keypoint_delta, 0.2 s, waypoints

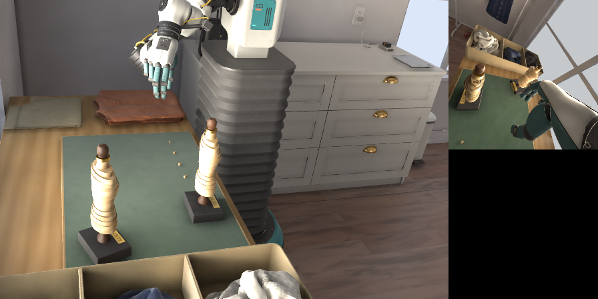R -111 478 1202, 1 100 0, -19 0 -98, 60, tips 15 9 124, 24 84 125, 7 85 125, -10 40 66, -21 40 59. Base. Camera 822, 5 47 88, 99 -11 0

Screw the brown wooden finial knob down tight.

R488500513500500502501501501t499499500m500500500r500500500l500500500 B500500500
